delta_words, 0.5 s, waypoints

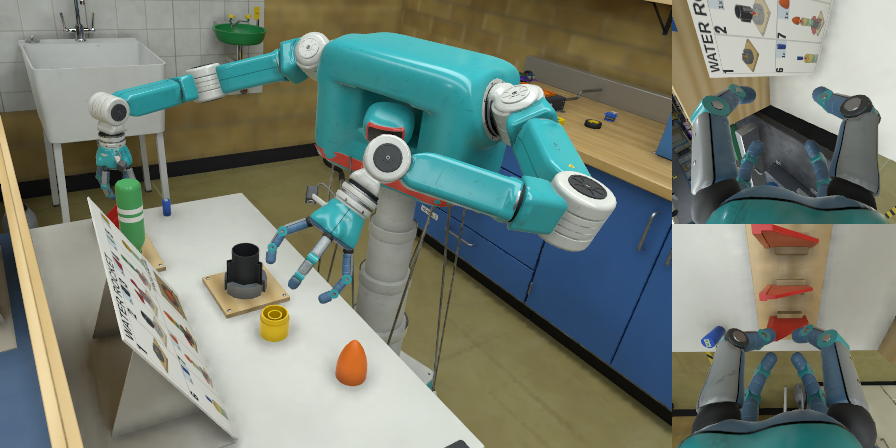R -495 643 1243, -1 100 -1, -97 -1 24, 29, tips 0 -21 123, 21 0 123, 0 21 123, -21 0 123. L -14 462 668, -53 77 -35, 7 45 89, 82, tips 0 48 123, 47 0 123, 0 -48 123, -47 0 123. Base. Camera 1512, 4 48 87, 100 -9 0

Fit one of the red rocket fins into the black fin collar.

R down 35 tipaway 0 close 1t500500500i500500500m500500500r500500500 L right 0 open 1t500500500i501500500m500500500r500500500 B500500500
